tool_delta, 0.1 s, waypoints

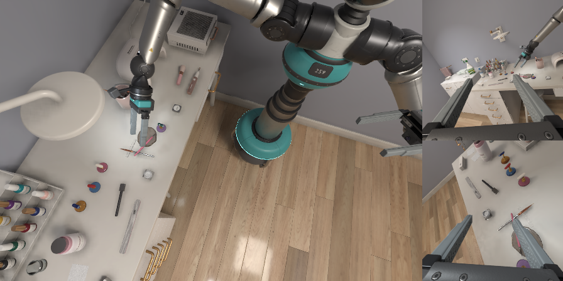R -218 649 260, -18 71 -68, -58 48 66, 80. L 379 390 170, -99 7 -13, -11 29 95, 80. Camera 785, 5 93 36, 100 -5 0

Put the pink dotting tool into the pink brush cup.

R488542484486488466500 L500500500
